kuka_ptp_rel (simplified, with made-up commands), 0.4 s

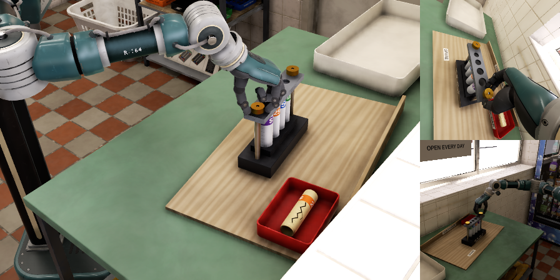R joints 80 70 -76 84 90 -58 -6, 601 -384 177, -2 0 -100, 95 31 -2, 26, tips 15 26 124, 24 68 125, 6 68 125, -10 40 66, -22 39 59. Torso joints 696. Base. Camera 530 -1220 748, -3 79 -61, 100 -1 -5

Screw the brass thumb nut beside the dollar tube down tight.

PTP_REL {A1 7.08, A2 -3.33, A3 -8.40, A4 -10.17, A5 18.06, A6 -5.67, A7 -29.49}
GRIP(8.2)
SET_thumb({thumb_x 0.4, thumb_y 7.2, thumb_z -1.7})
SET_index({index_x 0.0, index_y -2.2, index_z 0.0})
SET_middle({middle_x 0.0, middle_y -3.2, middle_z -1.1})
SET_ring({ring_x 0.0, ring_y 0.0, ring_z -2.2})
SET_little({little_x 0.4, little_y 0.0, little_z -1.0})
SET_torso({t1 -2.9})
